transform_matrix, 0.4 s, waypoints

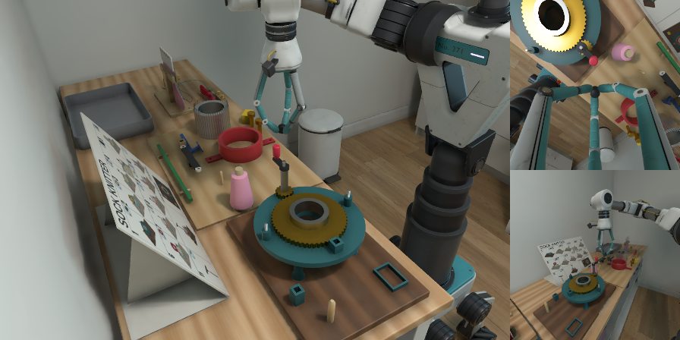R 422 -179 209, -1 -1 -100, 14 -99 0, 11, tips 0 -11 198, 10 7 199, -12 6 199. Base. Camera 863 452 648, -41 -70 -58, -85 53 -5
matrix: 0.990 0.143 -0.007 0.422 0.143 -0.990 -0.006 -0.179 -0.007 0.005 -1.000 0.209; gripper: 0.011; thumb: 0.000 -0.011 0.198; index: 0.010 0.007 0.199; middle: -0.012 0.006 0.199
base: 0.000 0.000 0.000

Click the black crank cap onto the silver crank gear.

matrix: 1.000 0.002 0.000 0.466 0.002 -1.000 -0.005 -0.111 0.000 0.005 -1.000 0.230; gripper: 0.000; thumb: 0.000 0.003 0.193; index: -0.010 -0.004 0.191; middle: 0.011 -0.006 0.189
